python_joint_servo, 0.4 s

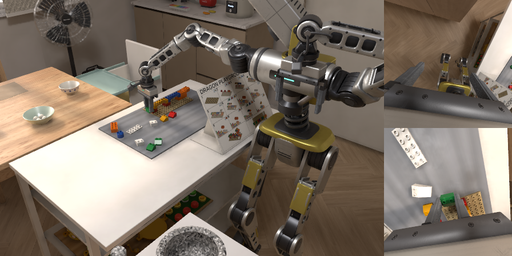R joints 66 107 -111 69 -64 53 -39, 126 -701 61, 0 0 -100, -17 -99 0, 30. L joints 144 42 -103 112 135 -98 69, 308 147 446, 0 0 -100, 0 -100 0, 110. Torso joints 410. Base. Camera 1193 533 924, -64 -57 -52, -66 75 -1
right.servo_j([1.160, 1.870, -1.940, 1.203, -1.110, 0.929, -0.677])
right.gripper.move(0.030)
left.servo_j([2.508, 0.728, -1.795, 1.952, 2.362, -1.710, 1.201])
left.gripper.move(0.110)
torso.move(0.410)
base.move(0.000, 0.000, 0.000)

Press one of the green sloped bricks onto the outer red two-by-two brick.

right.servo_j([1.123, 1.901, -1.875, 1.219, -1.119, 0.963, -0.092])
right.gripper.move(0.000)
left.servo_j([2.507, 0.729, -1.796, 1.954, 2.360, -1.708, 1.201])
